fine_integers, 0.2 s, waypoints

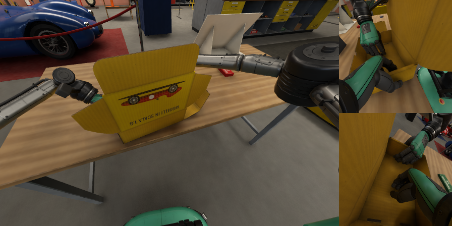R 532 -29 800, -18 -7 -98, -14 99 -5, 9, tips 15 35 125, 21 59 125, 4 59 125, -12 60 122, -27 61 110. L 465 110 812, -47 -15 -87, -30 95 0, 24, tips 17 -26 125, 21 -65 125, 4 -65 126, -12 -45 113, -29 -67 110. Base. Head -9 35. Camera 184 -14 1193, 65 -12 -75, -15 -99 3
53206,-2948,79984,1978,-29433,887,949,1509,3469,12452,2100,5890,12549,361,5945,12500,-1208,5951,12157,-2747,6147,10958,46495,11021,81191,3952,-25966,1037,2411,1734,-2558,12467,2088,-6469,12520,416,-6468,12570,-1150,-4487,11272,-2881,-6704,10955,0,0,0,-1500,6188

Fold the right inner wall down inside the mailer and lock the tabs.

53359,-3102,79223,1967,-29295,1046,1332,1516,3449,12456,2125,5825,12563,361,6545,12900,-1206,5952,12160,-2740,6144,10959,45996,11248,79161,3859,-25007,1015,905,1528,-2982,12389,2086,-6476,12519,419,-6451,12529,-1010,-3857,10793,-2795,-6628,10910,-2,-5,-1,-1503,6188
